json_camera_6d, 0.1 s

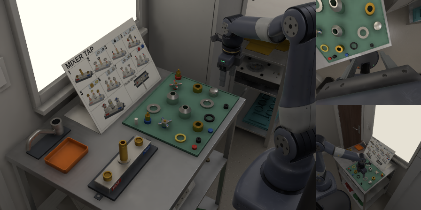R 263 -103 1496, 0 76 65, 56 -54 63, 70. Base. Camera 1917, 1 -76 -65
{"arm": {"position": [0.263, -0.103, 1.496], "rotation": [-0.829, -0.363, 0.426, 0.559, -0.538, 0.631], "gripper": 0.070}, "base": [0.000, 0.000, 0.000]}

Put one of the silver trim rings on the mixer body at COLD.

{"arm": {"position": [0.229, -0.077, 1.543], "rotation": [-0.843, -0.357, 0.401, 0.537, -0.549, 0.640], "gripper": 0.070}, "base": [0.000, 0.000, 0.000]}
